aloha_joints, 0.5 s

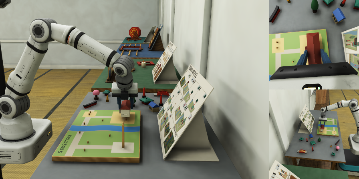R joints 13 25 92 26 71 -114, 596 -33 85, 1 42 -91, 100 0 1, 43. Torso joints 285. Base. Camera 673 -1194 495, -3 96 -28, 100 3 0
[0.233, 0.432, 1.609, 0.451, 1.234, -1.986, 0.39, 0.285, 0.000, 0.000, 0.000]

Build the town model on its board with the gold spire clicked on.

[0.232, 0.442, 1.616, 0.454, 1.219, -1.992, 0.30, 0.285, 0.000, 0.000, 0.000]
